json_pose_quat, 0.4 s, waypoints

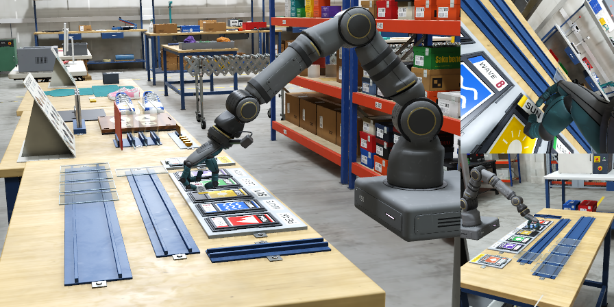R 580 -33 20, 0 -6 -100, 100 0 0, 10, tips 14 22 90, 15 52 92, 5 36 61. Base. Camera 849 1494 423, -21 -96 -20, -97 22 -2
{"arm": {"position": [0.580, -0.033, 0.020], "rotation": [0.021, 0.708, 0.705, -0.022], "gripper": 0.010, "thumb": [0.014, 0.022, 0.090], "index": [0.015, 0.052, 0.092], "middle": [0.005, 0.036, 0.061]}, "base": [0.000, 0.000, 0.000]}

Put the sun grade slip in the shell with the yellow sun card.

{"arm": {"position": [0.579, -0.041, 0.016], "gripper": 0.008, "thumb": [0.014, 0.023, 0.090], "index": [0.015, 0.050, 0.091]}}
